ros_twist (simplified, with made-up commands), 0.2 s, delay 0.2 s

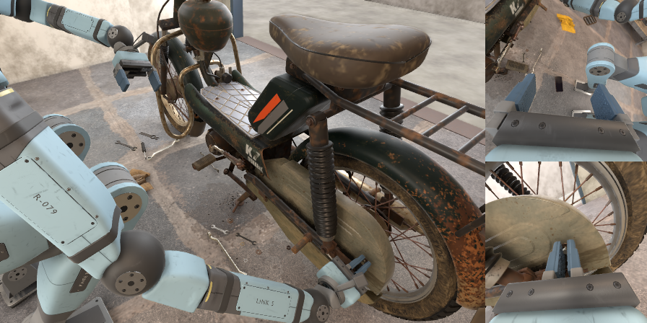R 560 -693 324, 99 -15 0, -14 -96 -25, 9. L 452 36 599, -19 -80 -57, -94 -1 33, 94. Camera 81 -775 986, 54 55 -64, 71 -71 -1

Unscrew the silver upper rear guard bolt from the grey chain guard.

right_twist: {linear: {x: 0.015, y: 0.003, z: 0.000}, angular: {x: -0.05, y: 0.01, z: 0.00}}
right_gripper: {position: 0.006}
left_twist: {linear: {x: 0.000, y: 0.000, z: 0.000}, angular: {x: 0.00, y: 0.00, z: 0.00}}
left_gripper: {position: 0.094}
